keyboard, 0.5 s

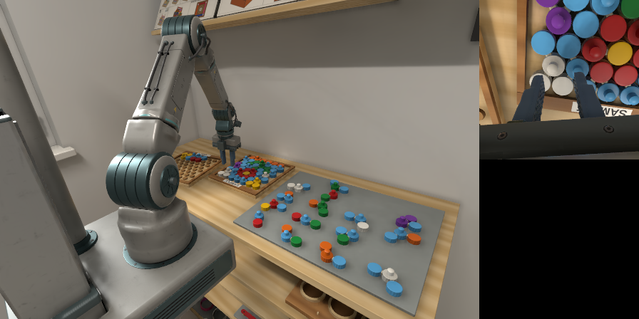R -87 449 979, -2 100 8, 87 6 -50, 32. Base. Camera 524, -4 41 91, 100 9 0

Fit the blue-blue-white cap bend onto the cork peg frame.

> d104 s92 k2 e17 j1
